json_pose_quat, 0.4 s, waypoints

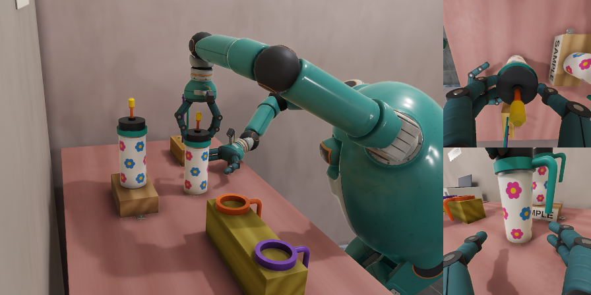R 514 34 55, 43 90 -9, 90 -43 -1, 99, tips 0 -59 145, 12 58 146, -12 58 147. L 548 103 186, 2 1 -100, 89 45 2, 59, tips 0 40 145, 12 -36 147, -12 -37 147. Base. Camera 360 1142 527, 11 -93 -34, -99 -13 5
{"right": {"position": [0.514, 0.034, 0.055], "rotation": [0.364, -0.627, -0.391, -0.567], "gripper": 0.099, "thumb": [0.000, -0.059, 0.145], "index": [0.012, 0.058, 0.146], "middle": [-0.012, 0.058, 0.147]}, "left": {"position": [0.548, 0.103, 0.186], "rotation": [0.008, 0.525, 0.851, 0.009], "gripper": 0.059, "thumb": [0.000, 0.040, 0.145], "index": [0.012, -0.036, 0.147], "middle": [-0.012, -0.037, 0.147]}, "base": [0.000, 0.000, 0.000]}

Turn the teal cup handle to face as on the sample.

{"right": {"position": [0.538, 0.087, 0.055], "gripper": 0.076, "thumb": [0.000, -0.046, 0.145], "index": [0.012, 0.046, 0.146], "middle": [-0.012, 0.045, 0.147]}, "left": {"gripper": 0.044, "thumb": [0.000, 0.002, 0.134], "index": [0.012, -0.009, 0.140], "middle": [-0.012, -0.009, 0.140]}}
